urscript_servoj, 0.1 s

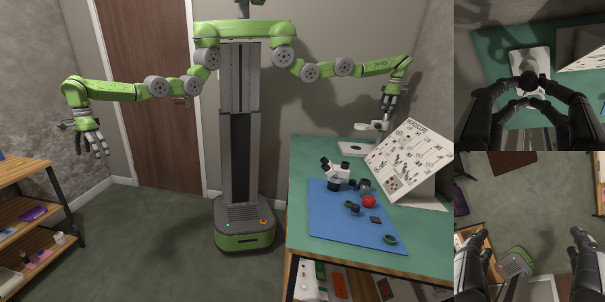R joints 58 44 38 19 146 122 -153, 432 -696 997, 15 2 -99, -58 -81 -10, 126, tips 18 -74 147, 18 74 147, -18 74 147, -18 -74 147. L joints 81 60 27 12 133 128 -157, 173 798 1028, -3 -5 -100, 86 -51 0, 26, tips 19 20 146, 18 -22 147, -18 -6 143, -18 7 143. Torso joints 742. Base. Camera 1268 -224 1348, -90 9 -42, 11 99 -3
servoj([1.0160, 0.7686, 0.6704, 0.3339, 2.5523, 2.1207, -2.6658]) # right
rq_move(0) # right
set_thumb([0.018, -0.074, 0.147]) # right
set_index([0.018, 0.074, 0.147]) # right
set_middle([-0.018, 0.074, 0.147]) # right
set_ring([-0.018, -0.074, 0.147]) # right
servoj([1.4103, 1.0396, 0.4698, 0.2144, 2.3227, 2.2297, -2.7436]) # left
rq_move(203) # left
set_thumb([0.019, 0.020, 0.146]) # left
set_index([0.018, -0.022, 0.147]) # left
set_middle([-0.018, -0.006, 0.143]) # left
set_ring([-0.018, 0.007, 0.143]) # left
set_torso([0.742])
set_base([0.000, 0.000, 0.0000])

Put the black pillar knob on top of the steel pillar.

servoj([1.0159, 0.7677, 0.6717, 0.3341, 2.5519, 2.1214, -2.6661]) # right
servoj([1.4096, 1.0380, 0.4699, 0.2161, 2.3216, 2.2309, -2.7370]) # left
rq_move(233) # left
set_thumb([0.019, 0.014, 0.144]) # left
set_index([0.018, -0.014, 0.144]) # left
set_middle([-0.018, -0.004, 0.142]) # left
set_ring([-0.018, 0.005, 0.142]) # left
